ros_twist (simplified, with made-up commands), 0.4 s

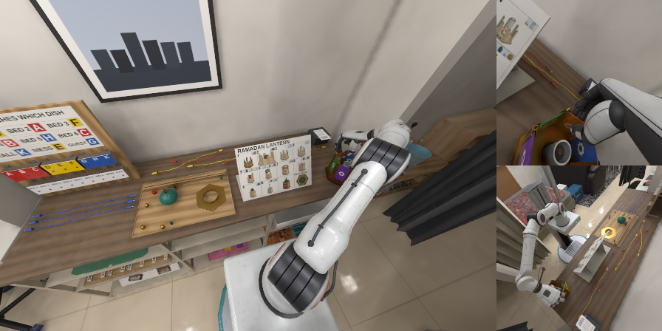R 561 -583 917, 5 -1 -100, 99 11 5, 16, tips 21 48 176, 34 86 178, 9 85 178, -14 55 91, -31 56 83. Base. Head -15 48. Camera 18 133 1597, 65 -17 -74, -26 -97 0

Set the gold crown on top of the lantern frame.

twist: {linear: {x: 0.000, y: 0.001, z: 0.107}, angular: {x: 0.00, y: 0.00, z: 0.00}}
gripper: {position: 0.017}
thumb: {thumb_x: 0.000, thumb_y: 0.000, thumb_z: 0.000}
index: {index_x: 0.000, index_y: 0.000, index_z: 0.000}
middle: {middle_x: 0.000, middle_y: 0.000, middle_z: 0.000}
ring: {ring_x: 0.000, ring_y: 0.004, ring_z: 0.006}
little: {little_x: 0.000, little_y: 0.000, little_z: 0.000}
cmd_vel: {linear: {x: 0.000, y: 0.000}, angular: {z: 0.000}}
head: {pan: 0.00, tilt: 0.00}
